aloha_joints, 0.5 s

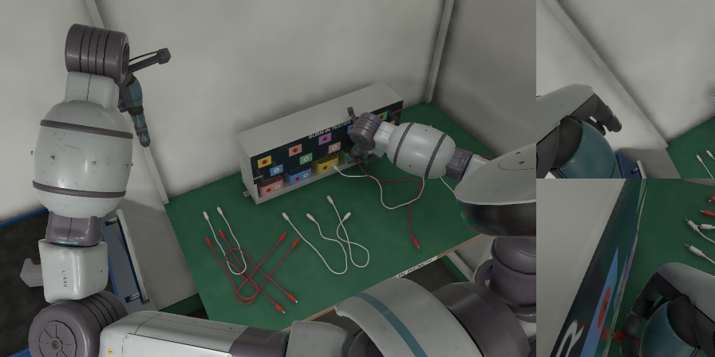R joints 53 33 -48 79 30 -88 136, 803 -285 43, 37 34 -86, -9 -91 -40, 0, tips 23 46 133, 27 69 136, 9 56 79. L joints 86 54 -35 101 64 -104 30, 686 376 606, 0 0 -100, -100 0 0, 84, tips 22 14 152, 22 -126 154, 8 -55 93. Torso joints 554. Base. Camera -124 405 1190, 64 -25 -73, -43 -90 -8
[1.499, 0.939, -0.607, 1.761, 1.123, -1.812, 0.521, 0.70, 0.022, 0.014, 0.152, 0.022, -0.126, 0.154, 0.008, -0.055, 0.093, 0.931, 0.578, -0.838, 1.376, 0.523, -1.538, 2.377, 0.00, 0.023, 0.046, 0.133, 0.027, 0.069, 0.136, 0.009, 0.056, 0.079, 0.554, 0.000, 0.000, 0.000]

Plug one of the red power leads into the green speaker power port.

[1.501, 0.936, -0.609, 1.757, 1.121, -1.812, 0.519, 0.70, 0.022, 0.014, 0.152, 0.022, -0.130, 0.153, 0.008, -0.054, 0.093, 0.956, 0.567, -0.851, 1.340, 0.530, -1.523, 2.368, 0.00, 0.027, 0.063, 0.124, 0.031, 0.053, 0.126, 0.009, 0.056, 0.079, 0.553, 0.000, 0.000, 0.000]
